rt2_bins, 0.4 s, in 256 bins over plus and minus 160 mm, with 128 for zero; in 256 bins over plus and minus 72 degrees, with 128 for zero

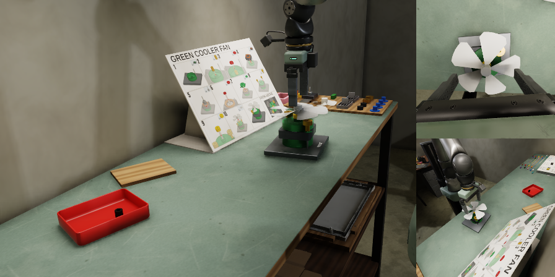R 458 -148 148, 0 0 -100, 14 -99 0, 110. Base. Camera 79 846 404, 53 -78 -33, -84 -54 -7

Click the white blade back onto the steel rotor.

0 101 136 172 128 128 128 0 128 128 128
